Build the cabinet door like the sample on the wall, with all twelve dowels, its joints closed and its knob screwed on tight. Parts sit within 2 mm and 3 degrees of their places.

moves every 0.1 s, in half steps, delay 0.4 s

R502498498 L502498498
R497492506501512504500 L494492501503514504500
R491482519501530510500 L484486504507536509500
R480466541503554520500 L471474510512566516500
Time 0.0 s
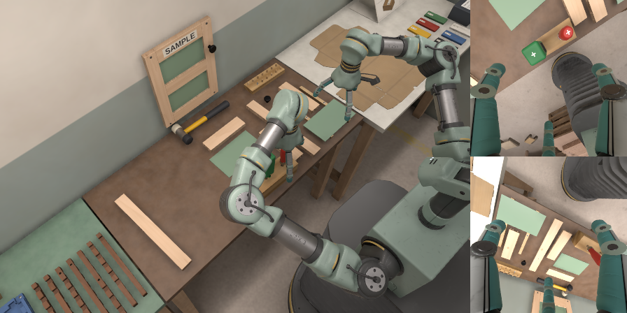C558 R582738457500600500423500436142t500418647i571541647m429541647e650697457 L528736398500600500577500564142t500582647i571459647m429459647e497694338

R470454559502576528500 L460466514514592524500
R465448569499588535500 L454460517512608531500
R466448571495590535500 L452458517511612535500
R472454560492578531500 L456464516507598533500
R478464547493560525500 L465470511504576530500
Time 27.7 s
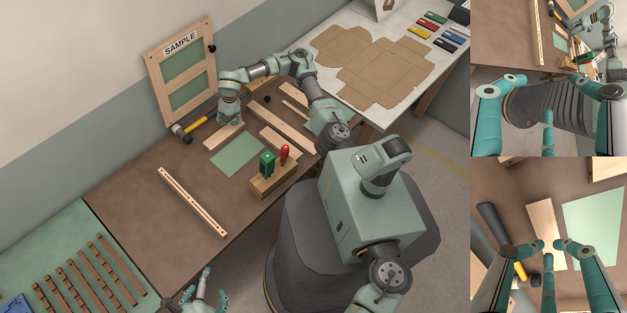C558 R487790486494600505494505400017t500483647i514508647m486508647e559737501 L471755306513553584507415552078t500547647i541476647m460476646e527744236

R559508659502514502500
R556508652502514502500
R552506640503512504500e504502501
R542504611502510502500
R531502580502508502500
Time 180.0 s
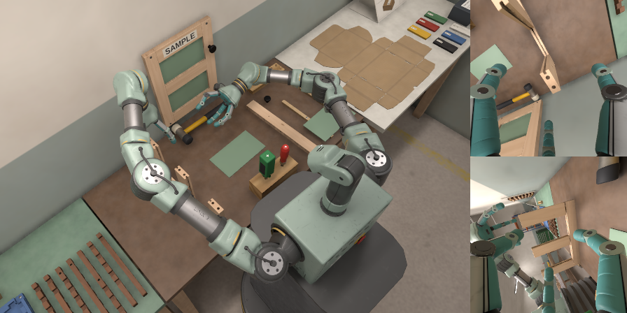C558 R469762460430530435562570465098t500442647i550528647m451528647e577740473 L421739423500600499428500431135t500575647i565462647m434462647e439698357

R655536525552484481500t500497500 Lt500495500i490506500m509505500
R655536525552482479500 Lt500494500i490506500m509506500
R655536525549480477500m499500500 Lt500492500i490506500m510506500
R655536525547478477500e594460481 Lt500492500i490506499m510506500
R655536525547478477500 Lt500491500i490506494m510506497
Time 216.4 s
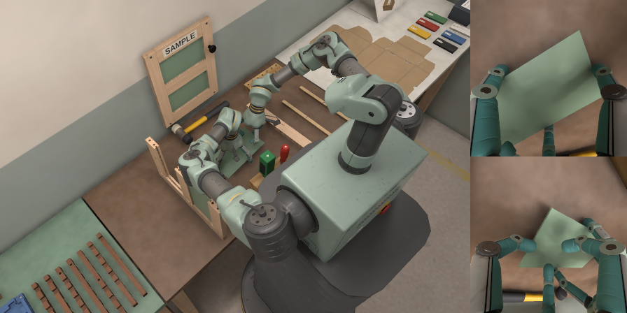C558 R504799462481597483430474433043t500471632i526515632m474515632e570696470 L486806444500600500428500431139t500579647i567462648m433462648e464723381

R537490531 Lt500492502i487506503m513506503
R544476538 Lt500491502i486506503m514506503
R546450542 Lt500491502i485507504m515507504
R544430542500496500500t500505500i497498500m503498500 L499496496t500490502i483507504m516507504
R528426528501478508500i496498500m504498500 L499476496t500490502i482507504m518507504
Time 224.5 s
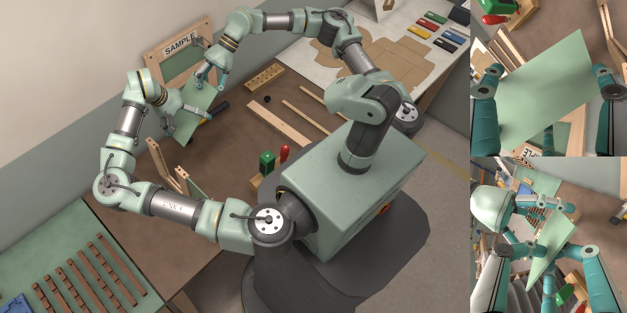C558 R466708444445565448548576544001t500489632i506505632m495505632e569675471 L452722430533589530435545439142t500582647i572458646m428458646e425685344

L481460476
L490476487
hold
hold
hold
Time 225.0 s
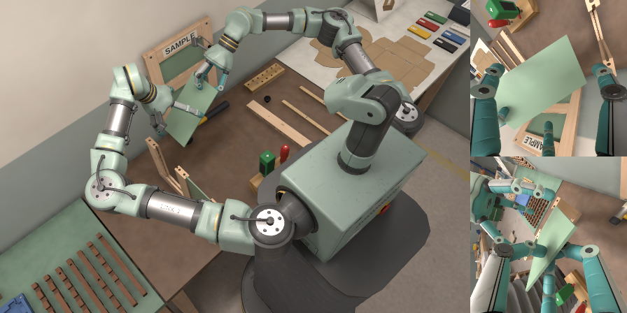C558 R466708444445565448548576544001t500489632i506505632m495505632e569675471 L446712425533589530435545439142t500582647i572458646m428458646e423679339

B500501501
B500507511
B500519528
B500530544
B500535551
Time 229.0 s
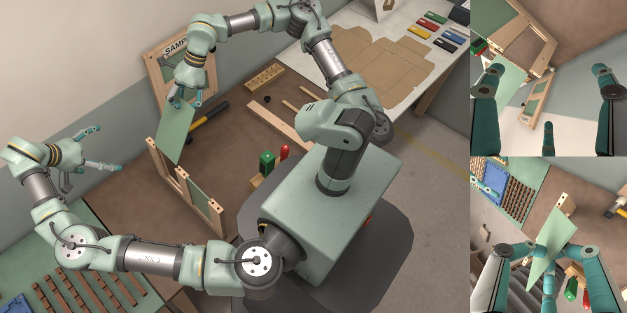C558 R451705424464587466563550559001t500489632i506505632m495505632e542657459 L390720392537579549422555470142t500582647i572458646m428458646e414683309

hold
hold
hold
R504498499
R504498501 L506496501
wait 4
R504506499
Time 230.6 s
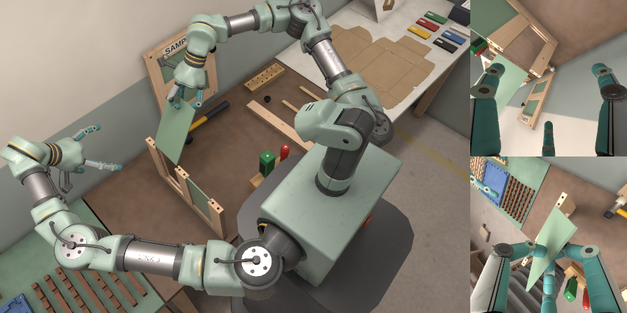C558 R451708424464587466563550559001t500489632i506505632m495505632e542658460 L390720392537579549422555470142t500582647i572458646m428458646e414683309

hold
hold
hold
hold
hold
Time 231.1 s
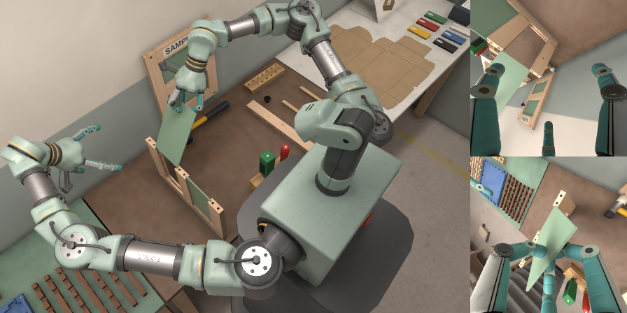C558 R451711424464587466563550559001t500489632i506505632m495505632e542659460 L390720392537579549422555470142t500582647i572458646m428458646e414683309

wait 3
R492490489507500493500
R483482478514500486500
R471476468521500479500
R466476462523500477500
R462476461525500474500
R462478461525500474500 L504498497
R462480461525500474500
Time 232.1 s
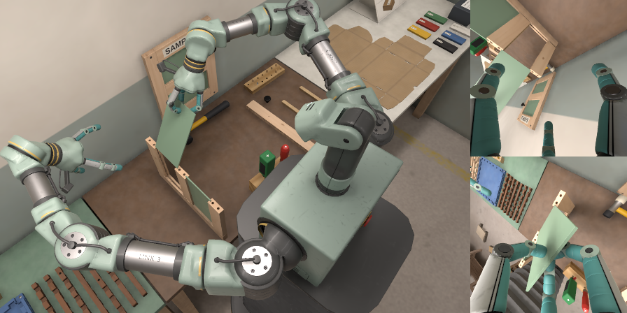C558 R450710423467589470565545561001t500489632i506505632m495505632e536655456 L390720392537579549422555470142t500582647i572458646m428458646e414683309

R464484461525502474500
R464486461525500474500
R464488461525500476500
R467492464521500479500
R472492470518500481500
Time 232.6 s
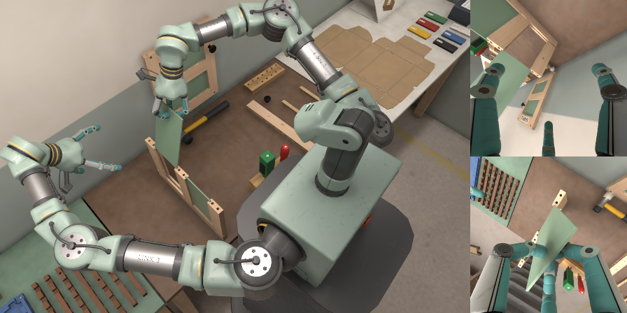C558 R442706415486598487571519567001t500489632i505505632m495505632e519645440 L390720392537579549422555470142t500582647i572458646m428458646e414683309

R483494480512500488500
R494494489
hold
hold
hold
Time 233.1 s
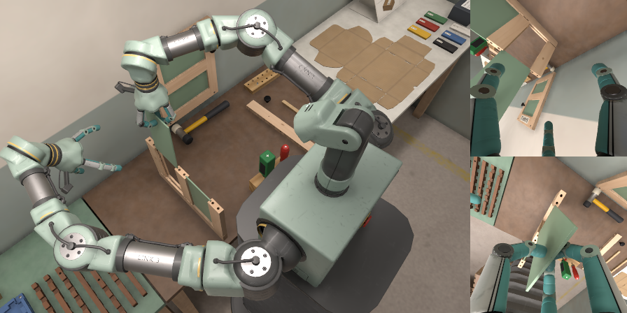C558 R435705409500600500573500568001t500489632i505505632m495505632e505642422 L390720392537579549422555470142t500582647i572458646m428458646e414683309

R504498499
hold
hold
hold
hold
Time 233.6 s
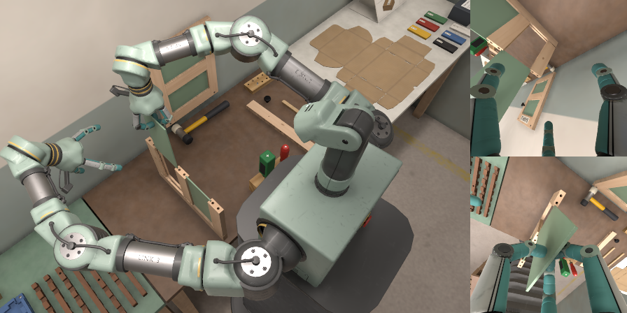C558 R435704408501600502573498568001t500489632i505505632m495505632e504642420 L390720392537579549422555470142t500582647i572458646m428458646e414683309

hold
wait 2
R506498499
hold
hold
R506496501
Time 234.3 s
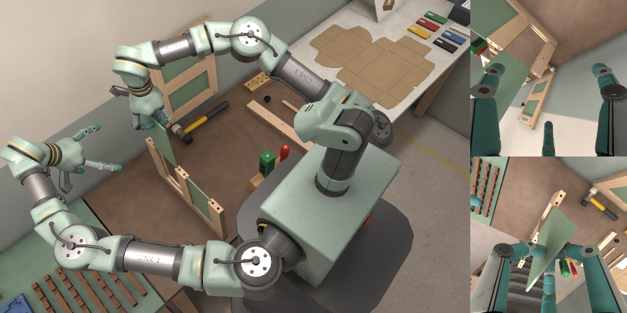C558 R435705408501600502573498569001t500489632i505505632m495505632e504642420 L390720392537579549422555470142t500582647i572458646m428458646e414683309

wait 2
R506508501
R506522501498500500500
R506538501
R504550501
R504566499500500500500
R504582499
R504592499
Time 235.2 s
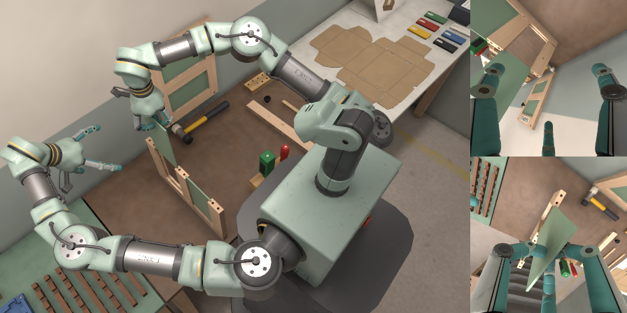C558 R435707408501600501573498568001t500489632i505505632m495505632e504644421 L390720392537579549422555470142t500582647i572458646m428458646e414683309

R506598499
R506598499
R506598499
R506598499
R504598499
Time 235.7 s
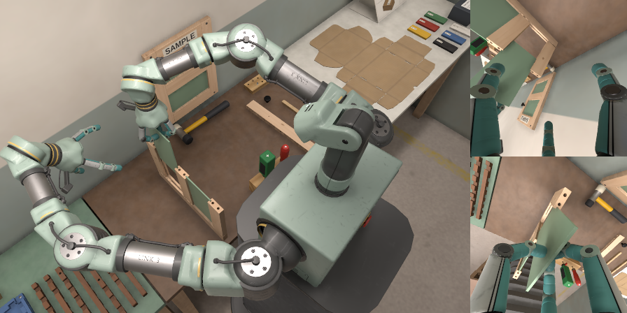C558 R435725409502600502573498568001t500489632i505505632m495505632e502653425 L390720392537579549422555470142t500582647i572458646m428458646e414683309

R504592497
R504584499
R504566499
R506550499
R506538499
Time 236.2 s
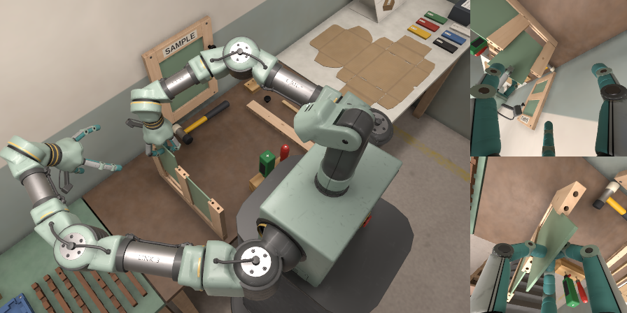C558 R435743408502600501573498568001t500489632i505505632m495505632e500665427 L390720392537579549422555470142t500582647i572458646m428458646e414683309

R506530499t500511492i487491488m513491488
R504520499t500504498i495497497m505497497
Rt500499500i501500500m499500500
Rt500498500i502501500m498501500
Rt500496500i503502500m497502500
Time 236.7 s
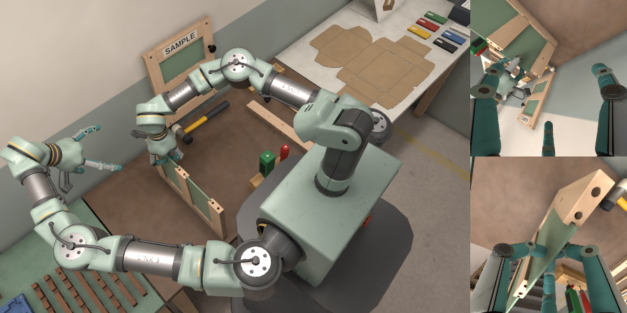C558 R435755408502600502573498568001t500489632i505505632m495505632e498672427 L390720392537579549422555470142t500582647i572458646m428458646e414683309

Rt500496500i503502500m497502500
Rt500492500i508504500m492504500
Rt500495500m492503500
Rt500498500i506502500
hold
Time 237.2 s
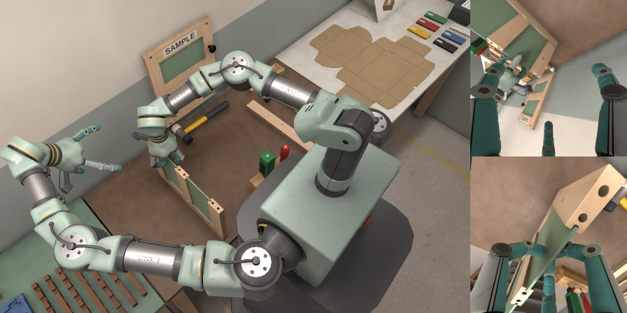C558 R435756408502600502573498568008t500485633i508506632m492506632e498673427 L390720392537579549422555470142t500582647i572458646m428458646e414683309

Ri502500501
hold
hold
R504474501
R504450499
R504422499
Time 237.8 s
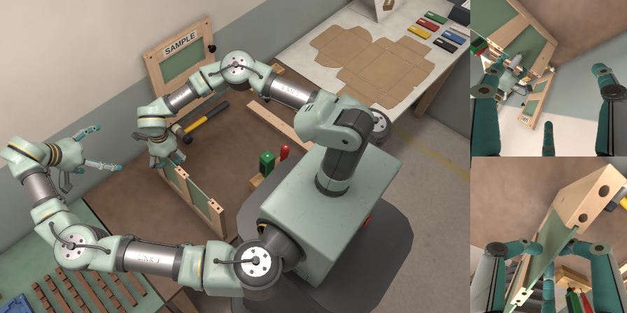C558 R435756408502600501573498568021t500481633i516509633m484509632e498673427 L390720392537579549422555470142t500582647i572458646m428458646e414683309

R504406499
R504398499
R504398499
R504414499
R504434499
R504460499
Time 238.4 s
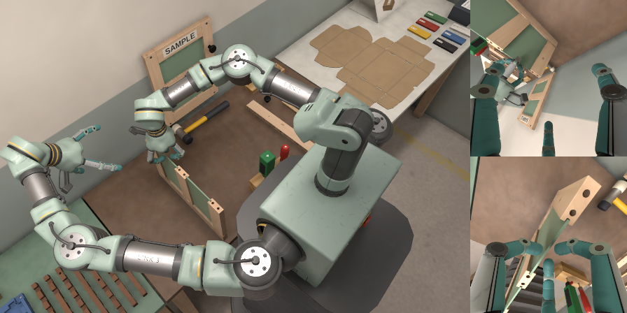C558 R435743408501600502573498568022t500481633i516509633m484509632e500664427 L390720392537579549422555470142t500582647i572458646m428458646e414683309

hold
hold
hold
hold
hold
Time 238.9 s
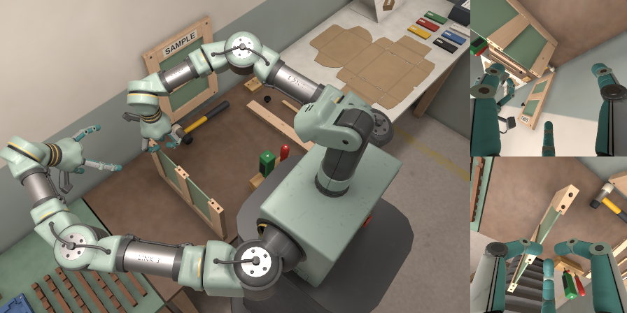C558 R435731408501600501573498568022t500481633i516509633m484509632e501657426 L390720392537579549422555470142t500582647i572458646m428458646e414683309

B499498505
B496495513
B493491523
B490487533
B488483542
B485480550
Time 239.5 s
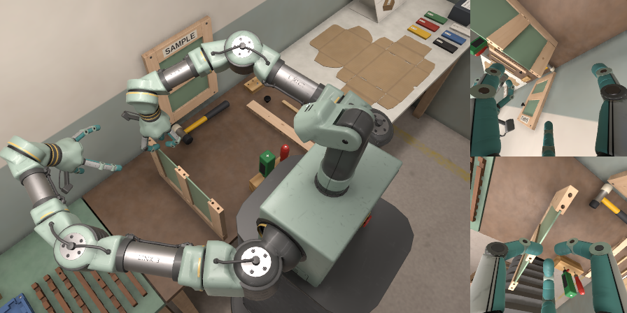C558 R434731407502600501572498570022t500481633i516509633m484509632e501657425 L389720390536579549422555469142t500582647i572458646m428458646e415683307

B483477558
B482475565
B481473571
R504498501 B479471575
B478468579
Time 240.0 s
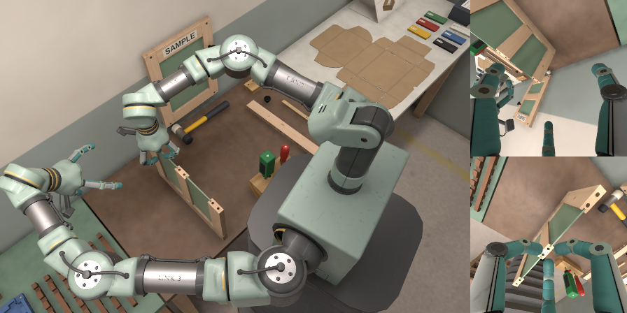C558 R434730393501600502561498579022t500481633i516509633m484509632e497656420 L393720369529579554427555458142t500582647i572458646m428458646e432683289

B477467581
B477467583
B477468582
B478468581
B479468579
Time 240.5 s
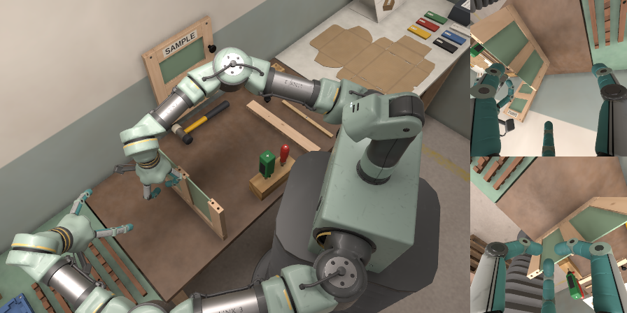C558 R441731362501600502535498594022t500481633i516509633m484509632e493657408 L408720327511579560443555439142t500582647i572458646m428458646e466683265

B479470576
B480472571
B482475565
B484477558
B485480550
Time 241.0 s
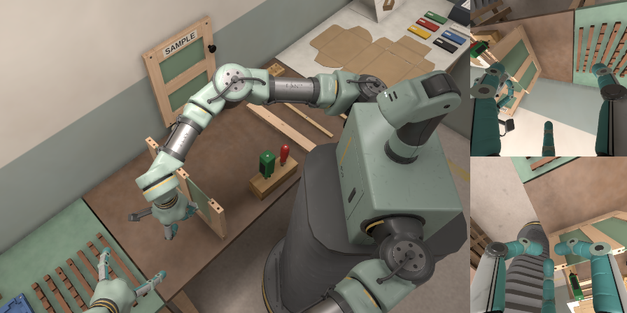C558 R454730338500600502508498600022t500481633i516509633m484509632e492657395 L432720296495579561462555426142t500582647i572458646m428458646e509683251

B488483542
B490487534
B493491524
B496495514
hold
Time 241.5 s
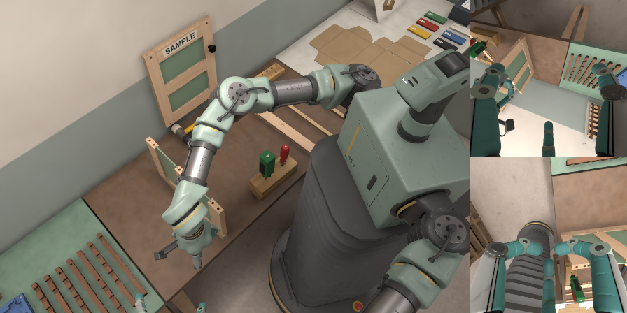C558 R469730322500600502486498599022t500481633i516509633m484509632e493657386 L457720276482579558479555419142t500582647i572458646m428458646e540683248

hold
hold
hold
hold
hold
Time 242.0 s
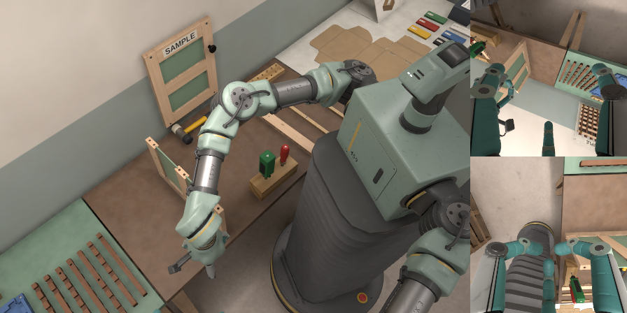C558 R474730318500600502480498598022t500481633i516509633m484509632e494657384 L464720272478579557484555418142t500582647i572458646m428458646e547683249

Rt500496504i504502504m496502504
Rt500483511i517510513m483510513
Rt500458516i537522516m463522516
Rt500448511i546527510m454527510
Rt500459504i539523502m460523502
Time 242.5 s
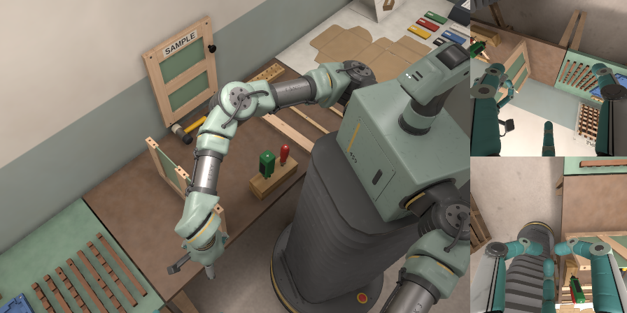C558 R474730318499600502480498598023t500481633i517510634m483510633e494657384 L464720272478579557484555418142t500582647i572458646m428458646e547683248

Rt500474497i523513497m477513497
hold
hold
hold
Re495520497
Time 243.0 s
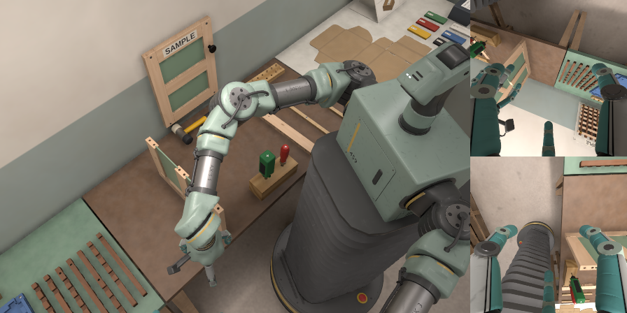C558 R474731318500600502480498598134t500426649i565538649m434538648e494657384 L464720272478579557484555418142t500582647i572458646m428458646e547683248

Re490534501
Re484552504
Re484558502
Re484566502
R503498504e488566500
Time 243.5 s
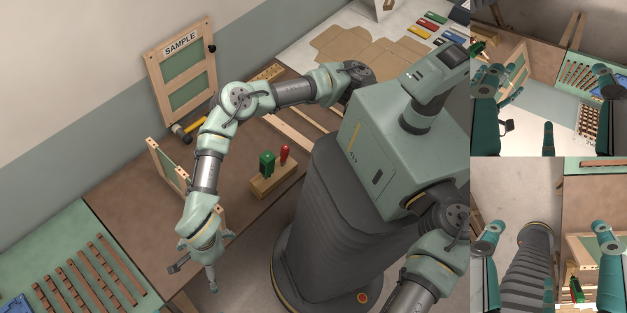C558 R474730318499600502480498598142t500418646i570541647m429541646e493658384 L464720272478579557484555418142t500582647i572458646m428458646e547683248

Re491560495
Re495558493
Re497558494
hold
hold
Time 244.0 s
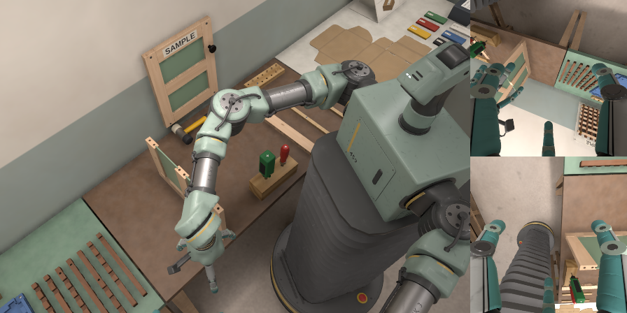C558 R474730318500600502480498598142t500418646i570541647m429541646e490669386 L464720272478579557484555418142t500582647i572458646m428458646e547683248

hold
hold
hold
R508492529500510500500t500503500i498499499m502498500
R516486560500520500500t500512500i491495500m510494500
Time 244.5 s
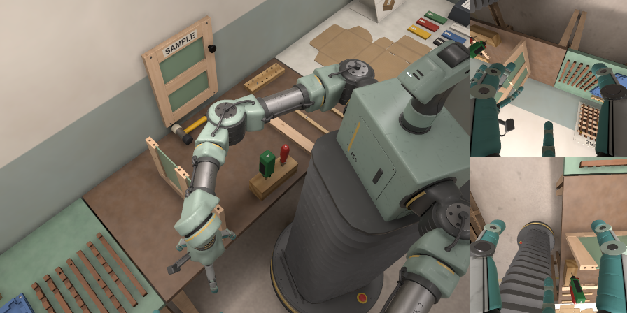C558 R474730318500600502480498598142t500418646i570541647m429541646e489676386 L464720272478579557484555418142t500582647i572458646m428458646e547682248

R525476604500534502500t500513500i490494500m511494500
R531470633500544502500t500511500i490494500m510494500
R536466655500552502500t500507500i491494500m510494500
R539464662500554502500t500505500i491494500m510494500e480504644
R541464666502556502500t500505500i490494500m510494500e489510651
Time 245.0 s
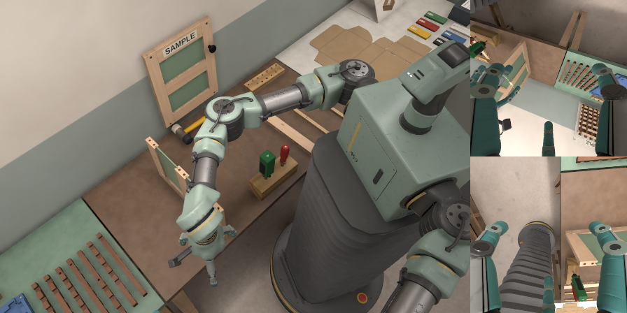C558 R475729325499600502489498599128t500428647i563536647m438536647e486676394 L464720271478579557484555418142t500582647i572458646m428458646e547683248

R541466666502556502500t500505500i490495500m510494500
R539464666502558502500t500507500i490495500m510494500
R539466666500558502500t500508500i490495500m510494500
R542470668500558502500t500509500i490494500m510494500
R542472670500558502500t500509500i490494500m510494500
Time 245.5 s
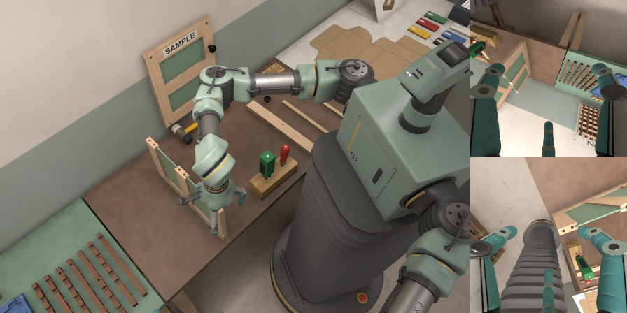C558 R482723356498600502525498597100t500438647i549528647m452528647e482677424 L464720272478579557484555418142t500582647i572458646m428458646e547682248

R542478670502558502500t500509500i490494500m511494500
R542482670502558502500t500510500i489494500m511494500
R542488668502556502500t500512500i489494500m511494500e580512652
R542490668500556502500t500512500i489493500m511494500
R541494666500556502500t500512500i489493500m511494500
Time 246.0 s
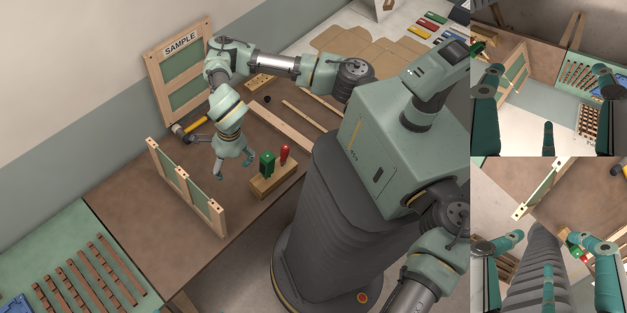C558 R489717389497600503560500580070t500451647i535520647m466519647e488677455 L464720272478579557484555418142t500582647i572458646m428458646e547682248

R541496666500556502500t500512500i489493500m510494500
R543498666500556502500t500512500i494497500m505497500
R543498666501556504500t500512500i495497499m504498499
R543498666501558504500t500507500m502499499
R543498666501558504500t500505498i490494496m510494496e682490592
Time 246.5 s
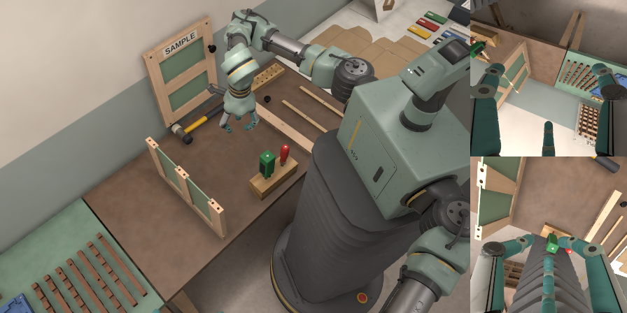C558 R497716422497600503586501551034t500469647i519511647m482511647e508679486 L464720272478579557484555418142t500582647i572458646m428458646e547682248

R541496666501558504500t500503500i499500500m501499500e686492573
R541500666501556504500t500505498i495497497m505497497e681496553
R541506666501558504500t500511496i489494494m510494494
R541520664501558504500t500499500i501501501m498501501
R540538658501560504500t500502499i497499499m502499499
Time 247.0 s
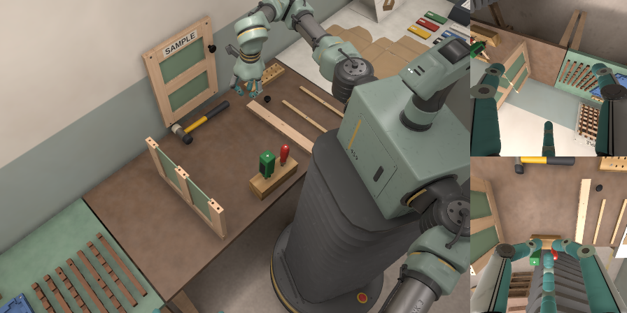C558 R504716455496600504599503514013t500481646i511506645m490506645e545677508 L464720272478579557484555418142t500582647i572458646m428458646e547682249

R539556652501560504500t500496503i508505504m493505504e621512501
R538576642499560506500e602528496
R535594634499560506500e584540492 Le495498505
R534608625499558506500e565548491 Le495496505
R533616619501558504500e549552491
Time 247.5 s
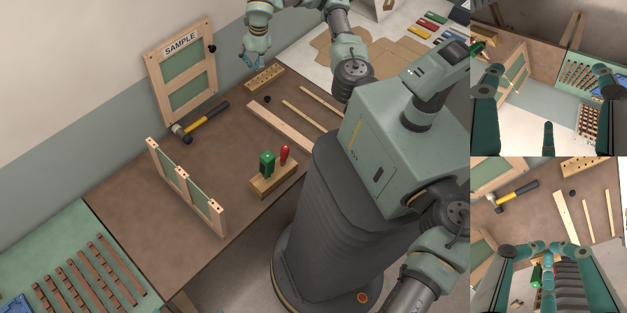C558 R511721487496600505596505474007t500485645i508505644m491505644e577676513 L464720272478579557484555418142t500582647i572458646m428458646e546683249

R532618615501556504500e537556491
R532620615501556504500e527560490
R530620613499556506500e519566489
R530620613499556506500e509570489
R530620613499556506500
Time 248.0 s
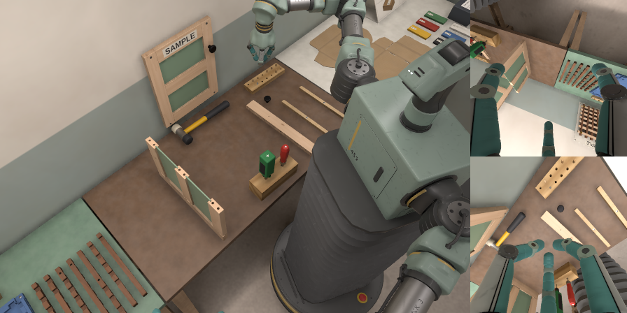C558 R517742513495600506578508438017t500483647i514508647m486508647e591685511 L464720272478579557484555418142t500582647i572458646m428458646e546682249

R530620613499556504500
R530620613499556504500
R530618613501556506500e458572490
R529612607501554506500e450574487
R526602597501550506500e438570487
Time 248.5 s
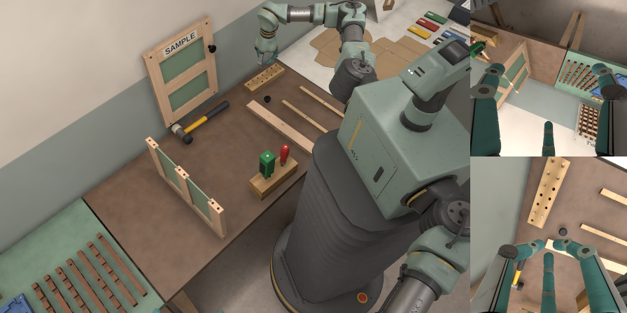C558 R522767536494600506549508413017t500483647i514508647m486508647e592699509 L464720272478579557484555418142t500582647i572458646m428458646e546682249

R521580576499540504500e438554488
R516556554500528502500
R509530533500516502500
hold
R505502505
